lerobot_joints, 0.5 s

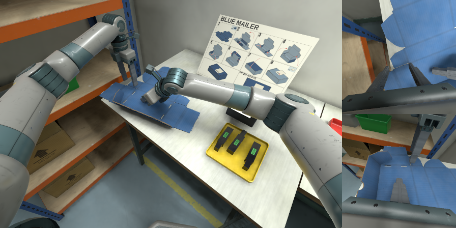R joints 72 8 -83 92 53 -54 26, 650 217 19, 35 61 -71, 88 -48 1, 0. L joints 75 31 -61 60 71 -102 -7, 757 315 35, -2 -5 -100, -52 -85 6, 70. Torso joints 604. Base. Head 9 48. Camera 131 11 527, 66 10 -75, 15 -99 0
{"right_j1.pos": 71.6, "right_j2.pos": 8.1, "right_j3.pos": -82.8, "right_j4.pos": 91.8, "right_j5.pos": 53.2, "right_j6.pos": -53.8, "right_j7.pos": 25.6, "right_grip.pos": 0, "left_j1.pos": 75.4, "left_j2.pos": 30.9, "left_j3.pos": -60.8, "left_j4.pos": 60.1, "left_j5.pos": 71.4, "left_j6.pos": -101.6, "left_j7.pos": -7.2, "left_grip.pos": 55, "t1.pos": 603.5, "forward.pos": 0.0, "left.pos": 0.0, "turn_left.pos": 0.0, "pan.pos": 8.6, "tilt.pos": 48.2}

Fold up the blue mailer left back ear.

{"right_j1.pos": 71.0, "right_j2.pos": 7.5, "right_j3.pos": -83.5, "right_j4.pos": 90.3, "right_j5.pos": 54.2, "right_j6.pos": -53.7, "right_j7.pos": 24.7, "right_grip.pos": 0, "left_j1.pos": 74.5, "left_j2.pos": 28.3, "left_j3.pos": -60.0, "left_j4.pos": 56.6, "left_j5.pos": 69.1, "left_j6.pos": -100.0, "left_j7.pos": 5.0, "left_grip.pos": 55, "t1.pos": 602.6, "forward.pos": 0.1, "left.pos": 0.0, "turn_left.pos": 0.0, "pan.pos": 8.6, "tilt.pos": 48.3}
